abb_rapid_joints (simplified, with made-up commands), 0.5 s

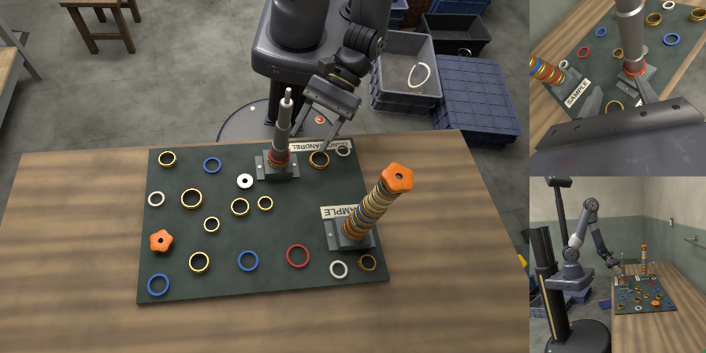R joints -38 35 131 -107 45 -16, 406 76 104, 71 -31 -63, -41 -91 -1, 60. Torso joints 510. Base. Camera 820 31 674, -47 -5 -88, -18 98 4
MoveAbsJ [-37.6,35.5,130.8,-107.1,45.4,-16.5], v10, fine, tool0;
g_MoveTo 60.2;
Set_torso [510.2];
Set_base [0.0,0.0,0.0];

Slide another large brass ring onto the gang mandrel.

MoveAbsJ [-37.0,43.7,133.7,-136.0,48.6,-1.9], v300, fine, tool0;
Set_base [0.1,-0.1,0.0];
